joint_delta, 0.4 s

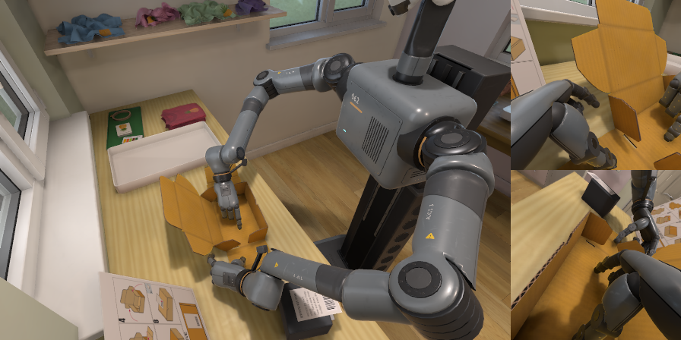R joints 46 57 -67 105 93 -46 -45, 497 -97 15, 0 1 -100, 4 100 1, 69, tips 17 -13 121, 29 103 124, 6 44 75, -13 40 66. L joints 68 61 -104 102 107 7 28, 555 81 31, -14 -68 -72, -97 25 -4, 52, tips 17 1 124, 28 -93 125, 6 -44 75, -13 -40 67. Torso joints 680. Base. Camera 565 489 783, -19 -70 -69, -96 28 -2

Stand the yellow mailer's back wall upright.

R497493493488494502496486t501505501i499487502m500500500r500500500 L507488493493514505494499t500500500i500500500m500501500r500500500 B500500500
